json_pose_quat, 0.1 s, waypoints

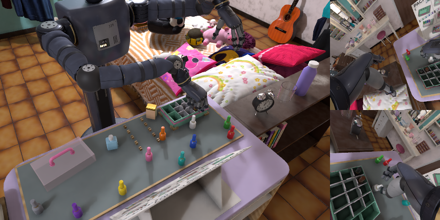R 596 107 118, 1 -1 -100, 88 47 0, 25, tips 15 27 125, 24 67 125, 6 67 126, -10 41 63, -22 39 57. L 553 301 339, 0 0 -100, -100 0 0, 96, tips 15 12 123, 21 -106 124, 4 -106 125, -13 -107 122, -28 -104 102. Base. Camera 1075 -532 831, -53 51 -68, 67 74 3
{"right": {"position": [0.596, 0.107, 0.118], "rotation": [0.006, 0.516, 0.856, -0.001], "gripper": 0.025, "thumb": [0.015, 0.027, 0.125], "index": [0.024, 0.067, 0.125], "middle": [0.006, 0.067, 0.126], "ring": [-0.010, 0.041, 0.063], "little": [-0.022, 0.039, 0.057]}, "left": {"position": [0.553, 0.301, 0.339], "rotation": [0.000, -0.707, 0.707, 0.000], "gripper": 0.096, "thumb": [0.015, 0.012, 0.123], "index": [0.021, -0.106, 0.124], "middle": [0.004, -0.106, 0.125], "ring": [-0.013, -0.107, 0.122], "little": [-0.028, -0.104, 0.102]}, "base": [0.000, 0.000, 0.000]}

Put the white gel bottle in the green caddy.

{"right": {"position": [0.604, 0.095, 0.113], "rotation": [0.004, 0.516, 0.856, -0.001], "ring": [-0.010, 0.041, 0.066], "little": [-0.022, 0.039, 0.059]}, "left": {"position": [0.553, 0.301, 0.338]}}
